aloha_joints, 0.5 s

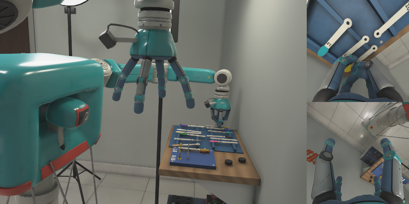R joints 117 56 -74 100 121 -99 -17, 405 -141 257, 0 0 -100, 0 100 0, 126, tips 0 -73 123, 72 0 123, 0 72 123, -72 0 123. L joints 60 76 -53 69 -91 89 -167, 509 550 18, 1 0 -100, -99 -14 -1, 0, tips 0 -12 107, 10 0 124, 0 16 78, -10 0 124. Torso joints 341. Base. Camera 546 -604 355, -28 94 -21, 96 29 3
[1.052, 1.335, -0.919, 1.202, -1.591, 1.555, -2.911, 0.00, 0.000, -0.012, 0.107, 0.010, 0.000, 0.124, 0.000, 0.016, 0.078, -0.010, 0.000, 0.124, 2.038, 0.977, -1.298, 1.751, 2.109, -1.721, -0.304, 1.00, 0.000, -0.073, 0.123, 0.072, 0.000, 0.123, 0.000, 0.072, 0.123, -0.072, 0.000, 0.123, 0.341, 0.000, 0.000, 0.000]

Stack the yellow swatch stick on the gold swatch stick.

[1.100, 1.355, -0.908, 1.210, -1.581, 1.615, -2.905, 0.00, 0.000, -0.014, 0.103, 0.005, 0.000, 0.120, 0.000, 0.017, 0.079, -0.005, 0.000, 0.120, 2.038, 0.977, -1.298, 1.752, 2.109, -1.721, -0.304, 1.00, 0.000, -0.073, 0.123, 0.072, 0.000, 0.123, 0.000, 0.072, 0.123, -0.072, 0.000, 0.123, 0.341, 0.000, 0.000, 0.000]
